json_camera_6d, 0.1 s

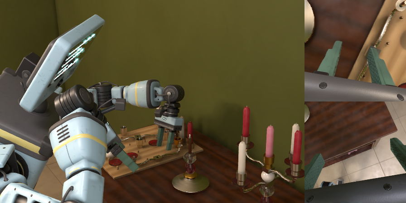R -68 142 1213, 57 67 48, 34 33 -88, 110. L 46 172 1829, -18 98 12, -67 -21 71, 44. Base. Camera 928, -4 -93 -37
{"right": {"position": [-0.068, 0.142, 1.213], "rotation": [0.744, -0.667, 0.039, 0.344, 0.332, -0.878], "gripper": 0.110}, "left": {"position": [0.046, 0.172, 1.829], "rotation": [-0.724, -0.042, -0.688, -0.667, -0.211, 0.715], "gripper": 0.044}, "base": [0.000, 0.000, 0.000]}

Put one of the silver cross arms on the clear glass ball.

{"right": {"position": [-0.068, 0.142, 1.213], "rotation": [0.744, -0.667, 0.039, 0.343, 0.332, -0.879], "gripper": 0.110}, "left": {"position": [0.029, 0.172, 1.852], "rotation": [-0.809, -0.007, -0.588, -0.564, -0.271, 0.780], "gripper": 0.044}, "base": [0.000, 0.000, 0.000]}
